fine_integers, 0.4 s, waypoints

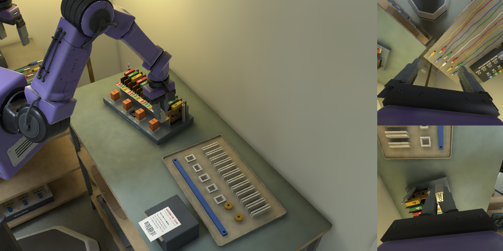R 421 -381 140, -1 -1 -100, -88 47 0, 19. L 443 216 266, 0 0 -100, 0 100 0, 94. Base. Camera -434 -858 1018, 66 29 -69, 40 -91 0
42055,-38087,13989,16128,-26846,101,1873,44322,21634,26628,-21,31411,21,9400,0,0,0

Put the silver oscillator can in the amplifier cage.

48168,-23404,11793,17631,-26013,70,769,44316,21691,26615,-21,31413,-2,9400,23,2,-2
